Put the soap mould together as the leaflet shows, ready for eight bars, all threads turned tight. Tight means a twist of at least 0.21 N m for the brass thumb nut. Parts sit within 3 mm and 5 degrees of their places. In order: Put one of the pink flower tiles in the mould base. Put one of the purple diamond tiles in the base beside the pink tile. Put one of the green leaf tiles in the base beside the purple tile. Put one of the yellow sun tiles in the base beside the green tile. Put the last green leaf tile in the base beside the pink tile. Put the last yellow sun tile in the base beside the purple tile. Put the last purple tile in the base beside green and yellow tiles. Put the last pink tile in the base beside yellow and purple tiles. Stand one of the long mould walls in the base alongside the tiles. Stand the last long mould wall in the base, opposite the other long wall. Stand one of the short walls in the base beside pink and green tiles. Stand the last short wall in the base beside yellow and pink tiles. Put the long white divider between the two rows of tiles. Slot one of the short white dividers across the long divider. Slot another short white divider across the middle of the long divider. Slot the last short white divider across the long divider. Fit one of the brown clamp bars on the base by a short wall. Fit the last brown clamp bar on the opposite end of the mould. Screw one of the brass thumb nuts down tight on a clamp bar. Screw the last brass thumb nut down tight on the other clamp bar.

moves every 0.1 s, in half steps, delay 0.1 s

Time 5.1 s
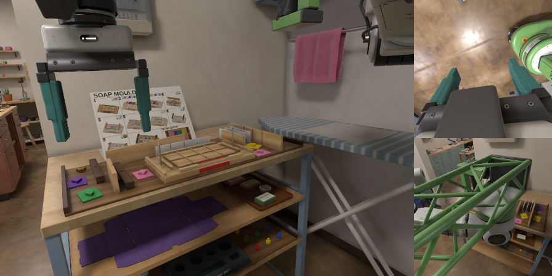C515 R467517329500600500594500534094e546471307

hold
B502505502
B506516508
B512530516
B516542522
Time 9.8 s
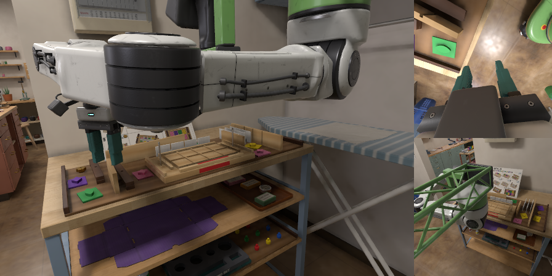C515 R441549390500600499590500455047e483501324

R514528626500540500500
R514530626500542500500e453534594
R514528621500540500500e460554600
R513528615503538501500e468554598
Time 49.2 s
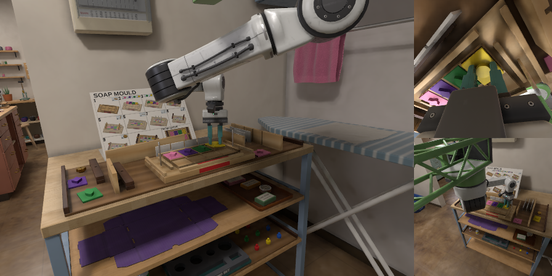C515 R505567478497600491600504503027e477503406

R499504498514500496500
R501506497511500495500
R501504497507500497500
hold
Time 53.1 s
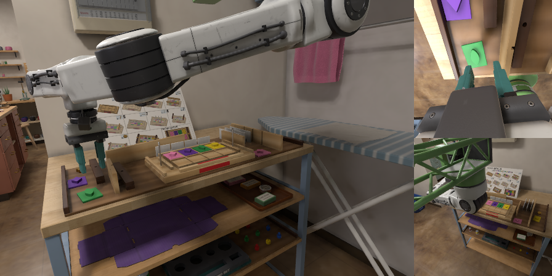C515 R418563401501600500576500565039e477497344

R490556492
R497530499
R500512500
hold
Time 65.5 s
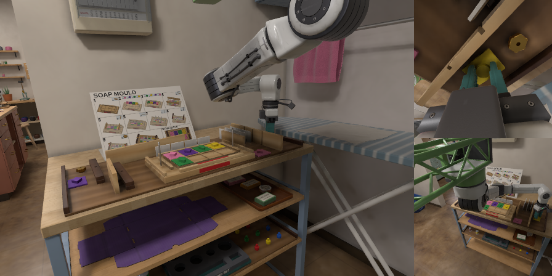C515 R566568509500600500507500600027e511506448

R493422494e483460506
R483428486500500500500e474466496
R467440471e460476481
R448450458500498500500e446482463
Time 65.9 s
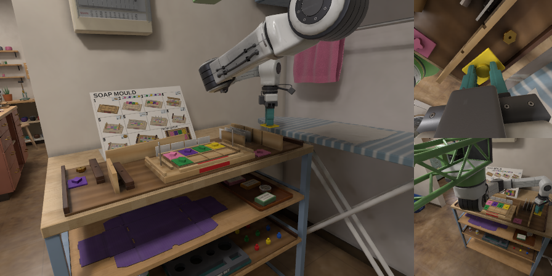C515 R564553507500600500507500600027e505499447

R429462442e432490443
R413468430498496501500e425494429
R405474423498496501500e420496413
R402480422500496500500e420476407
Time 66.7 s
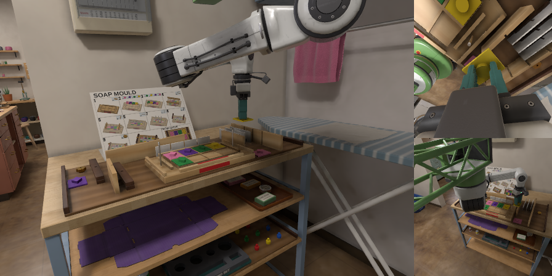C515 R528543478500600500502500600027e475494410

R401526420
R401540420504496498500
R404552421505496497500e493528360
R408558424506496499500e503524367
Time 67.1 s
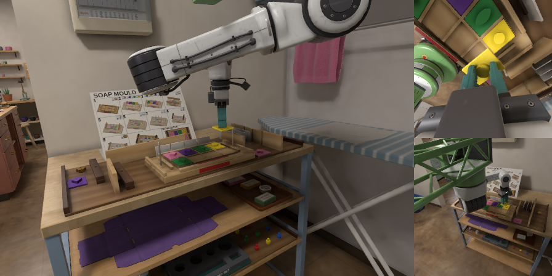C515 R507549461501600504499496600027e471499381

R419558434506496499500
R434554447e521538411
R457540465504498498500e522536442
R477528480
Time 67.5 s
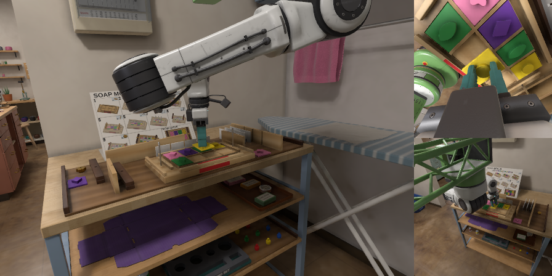C515 R491561448502600508497492600027e474505361

R489516490
R494508496
hold
hold
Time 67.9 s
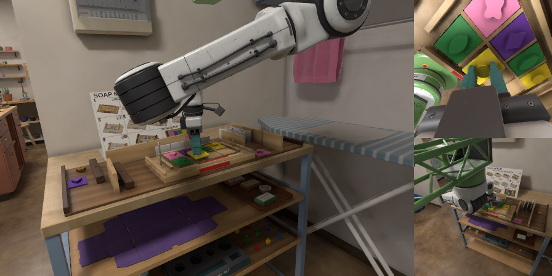C515 R489564446503600509496491600027e475507359

hold
R500500500
R500504500
R500508500502500499500
R499508498
R498506496
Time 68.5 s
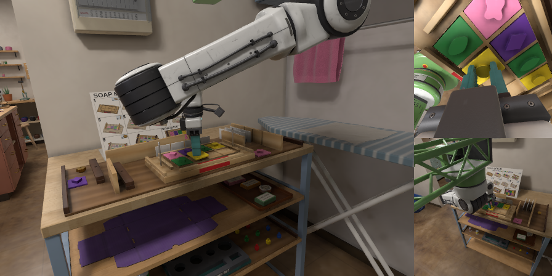C515 R489566446503600509496491600027e476508359

R499504494498500501500
R500504496495500503500
R499504498491500504500
R501506502487500506500
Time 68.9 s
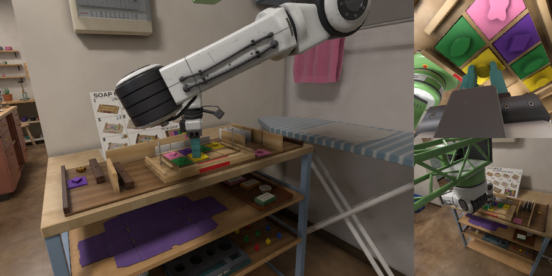C515 R489567445502600507496493600027e475507360

R501506502489500505500
R501504502493500503500
hold
hold
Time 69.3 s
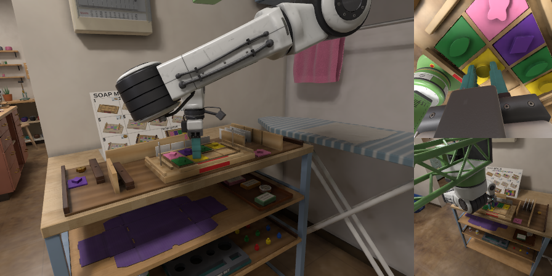C515 R489568446499600500496500600027e474506364

hold
R500500500500500500512
hold
hold
hold
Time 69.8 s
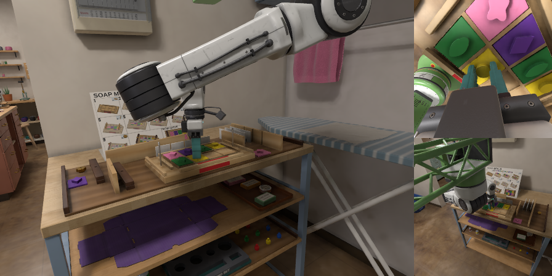C515 R489568446499600500496500600035e474506364

hold
hold
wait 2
R500480500
R500458500
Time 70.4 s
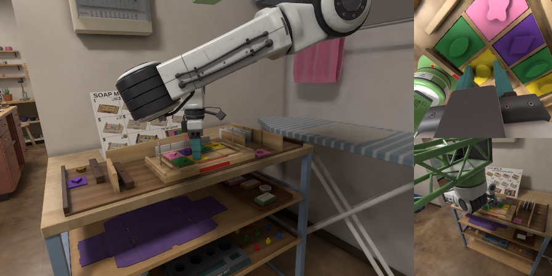C515 R489567446499600500496500600039e474506364

R500444500
R502440499e488466503
R502438499e486462504
R500440500
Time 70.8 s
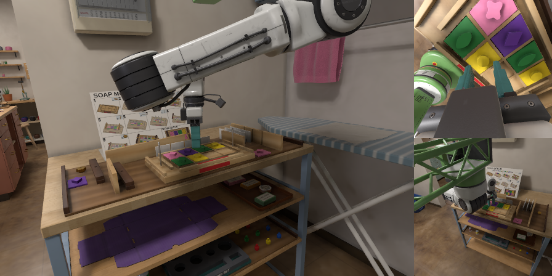C515 R489554446499600500496500600039e472499365

R500454500
R500468500
R500482500
hold
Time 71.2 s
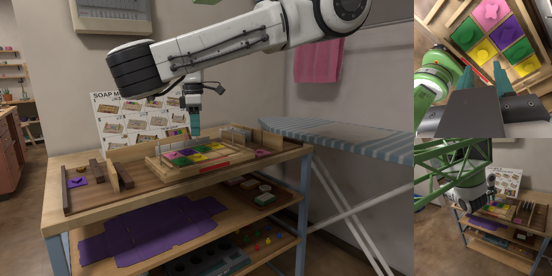C515 R489547446499600500496500600039e470496365

hold
hold
B499502505
B497506518
B494511532
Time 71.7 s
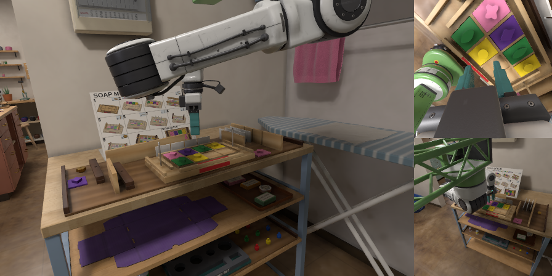C515 R487547444499600500495500600039e468495362

B493512537
B495509528
hold
hold
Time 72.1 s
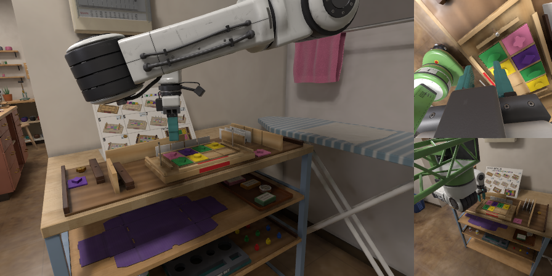C515 R471547429499600500486500599039e462496348

hold
hold
hold
hold
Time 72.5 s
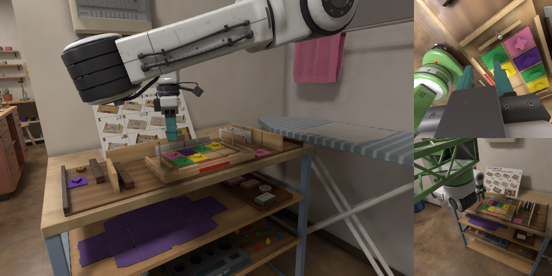C515 R472547429499600500486500599039e462496348

R500496500
R500486500e500486500
R500470500e500470500
R500458500e500458500
R502458499e500458500
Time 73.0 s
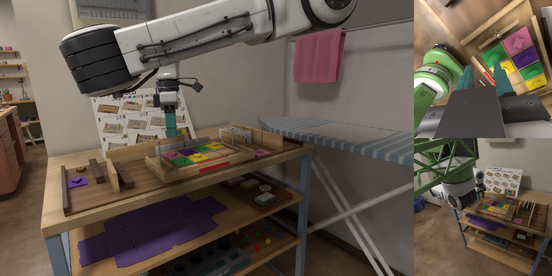C515 R472541430499600500486500599039e462490348

R502466499e500466500
R500482500e502482499
hold
hold
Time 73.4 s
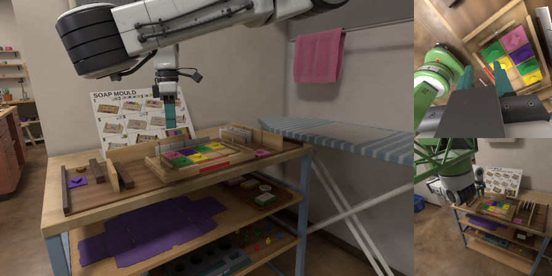C515 R472537430499600500486500599039e462486348

hold
hold
R490504498500502500500
R474510496500506500500
R449518495500510500500
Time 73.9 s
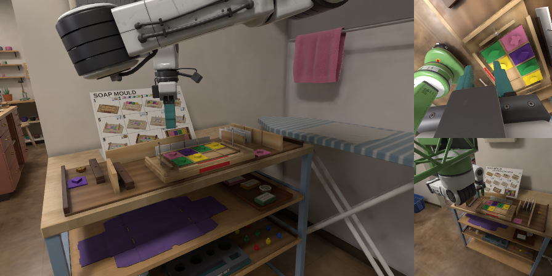C515 R470538429499600500487500599039e462486347

R426520492500514500491
R403524490500520500500e499492489
R384526487500524500500e497490495
R375530487500524500500e497492503
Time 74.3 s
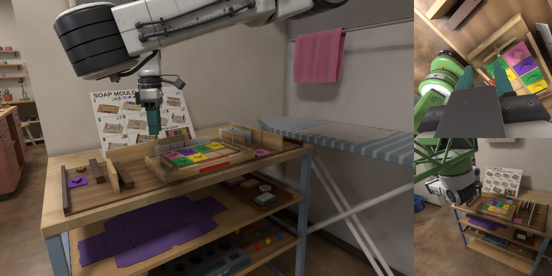C515 R453543428500600500499500600032e462485345

R372532486501524502500e496496515
R372536486501526502500e494500525
R373542488500526500500e493504538
R373548488500524500500e492506554
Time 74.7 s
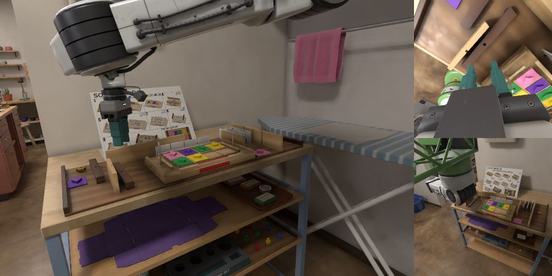C515 R427550424500600500517500599030e461485351

R378554488501524502500
R392562490501522502500
R413566492501518502500
R440558494501512502500
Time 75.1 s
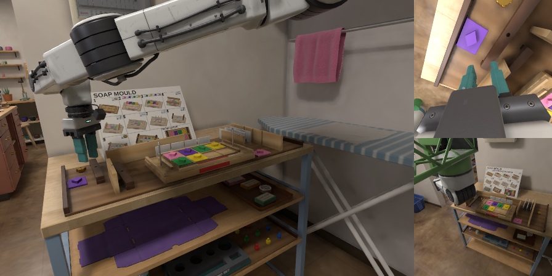C515 R403562422501600500533500594030e460488367

R463544497499508503500
R483522501
hold
hold
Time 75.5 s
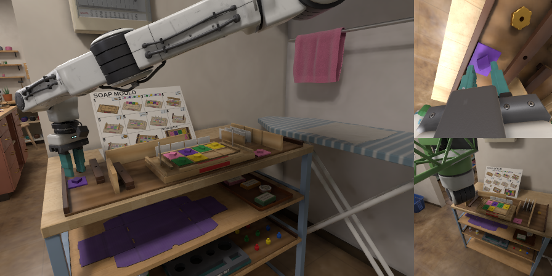C515 R396569421500600500538500593030e461490374

R501500502500500500500
hold
hold
hold
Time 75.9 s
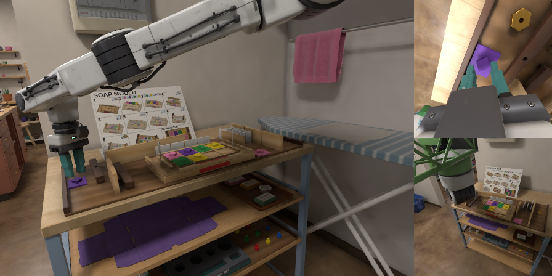C515 R396569421500600500538500593030e461490374

R500502500
R500506500
R500510500
R500512500
R500512500
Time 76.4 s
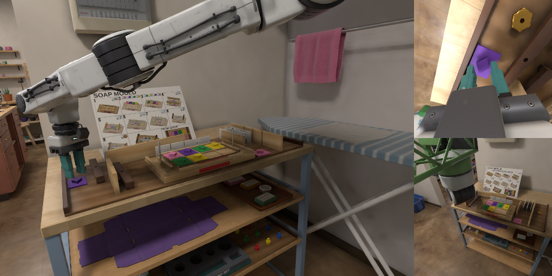C515 R396571421500600500537500593030e461491376

R500508500
R500504500
R500506500
R500510500
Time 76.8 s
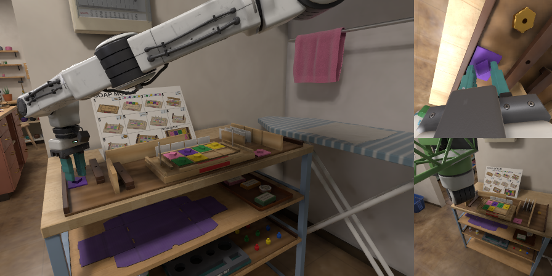C515 R396573421500600500538500593030e462492377

R500510500
R500508500
R500506500
hold
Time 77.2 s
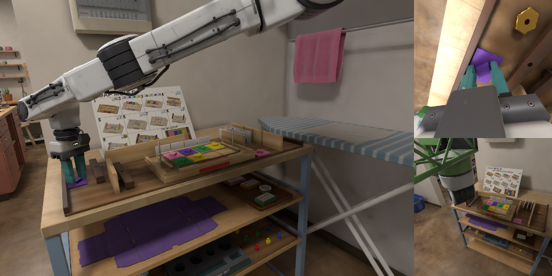C515 R396575421500600500537500593030e462492378

hold
R500498500502500499470
hold
hold
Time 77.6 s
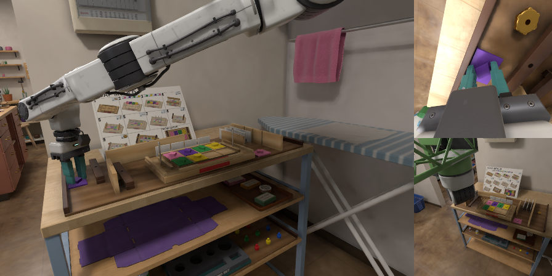C515 R396575421500600500538500593030e462492378

hold
hold
hold
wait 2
R502478499
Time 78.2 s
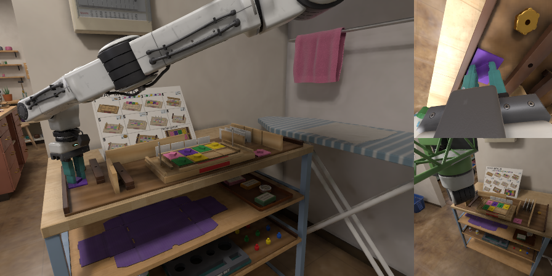C515 R396575421500600501538499593023e462492378

R507454501
R522434505
R543428513e487468438
R572426522
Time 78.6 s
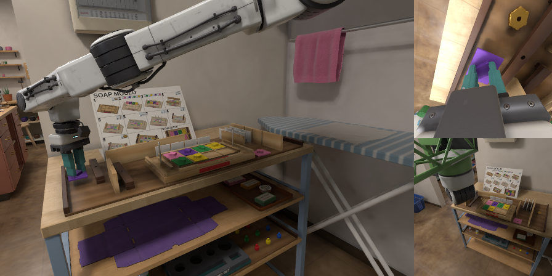C515 R399565422500600501537500593023e460488368

R597428528
R614438531
R621448534e501486460
R625458537499500498500e501490478
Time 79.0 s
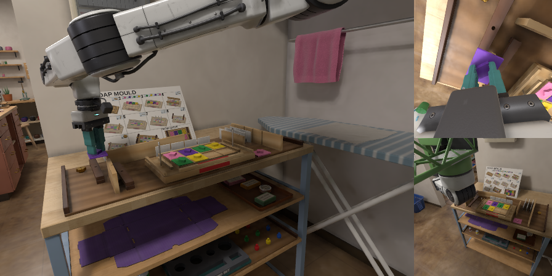C515 R419551428499600501538500593023e460484355

R625464537e499492489
R623472538e499498503
R625480537e499502512
R625490537497500499500e498506525
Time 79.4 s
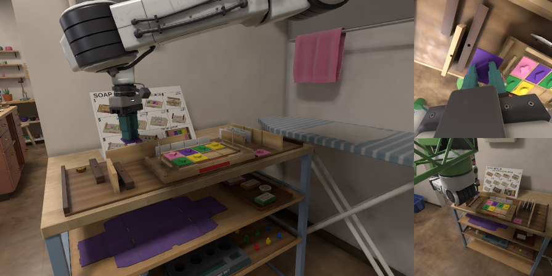C515 R444545436499600500537500593023e460483355

R625502537496500500500e498510543
R623518538494500501500e499518551
R623532538494500501500e502526563
R623542538494500501500
